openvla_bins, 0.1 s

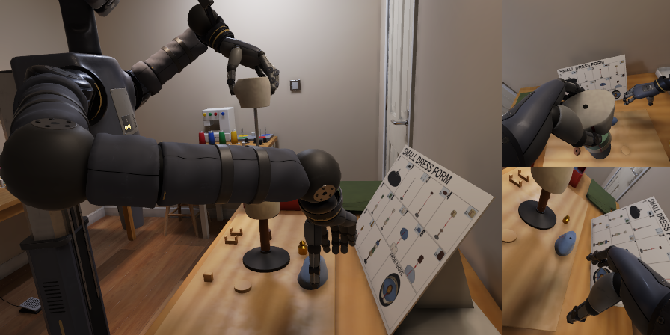R 129 171 614, 8 96 25, 41 -26 87, 96, tips 15 -12 123, 21 106 124, 4 106 125, -12 107 122, -28 104 103. L 1 -183 785, 8 98 -20, -100 8 -2, 74, tips 15 -5 125, 21 -94 126, 4 -94 125, -12 -91 122, -28 -92 108. Base. Camera 1270, -8 -97 -25

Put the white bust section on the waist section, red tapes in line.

128 128 128 128 128 128 255 128 128 128 128 128 128 128 128 128 128 128 128 128 128 128 129 143 131 128 128 128 158 128 128 128 128 128 128 128 128 128 128 128 128 128 128 128 128 128 128
